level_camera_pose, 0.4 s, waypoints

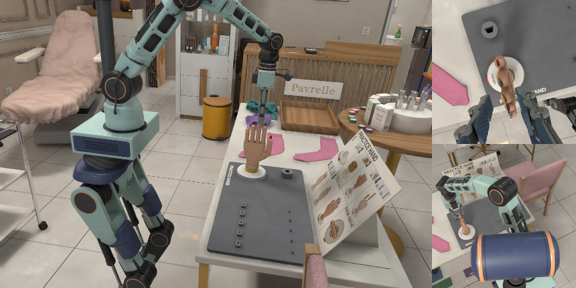R 199 425 1186, 0 100 -1, -17 -1 -99, 38. Base. Camera 693, 2 42 91, 100 -5 0
R550606547500600499483499401038 B500500500

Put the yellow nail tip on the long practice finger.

R550604547501600500483500401040
